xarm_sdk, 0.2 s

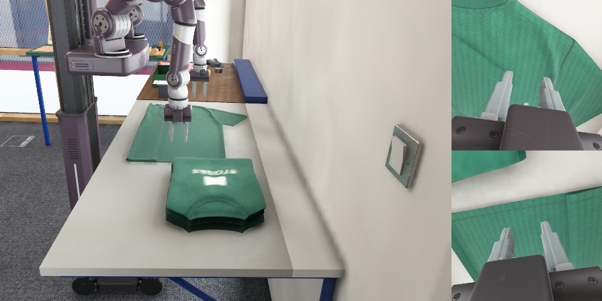R 301 -308 89, 0 0 -100, -100 0 0, 40. L 367 247 93, 0 0 -100, 100 0 0, 40. Base. Camera 390 -1601 632, 6 91 -41, 100 -5 5
right.set_servo_cartesian([301.2, -308.1, 89.0, 179.9, -0.3, -90.1])
right.set_gripper_position(362)
left.set_servo_cartesian([367.3, 246.7, 92.9, -179.8, 0.0, 89.9])
left.set_gripper_position(358)
base.move(0.0, 0.0, 0.0)

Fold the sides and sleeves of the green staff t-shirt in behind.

right.set_servo_cartesian([335.7, -307.3, 86.5, 180.2, -0.2, -90.1])
left.set_servo_cartesian([414.9, 226.6, 89.1, -180.1, -0.2, 89.9])
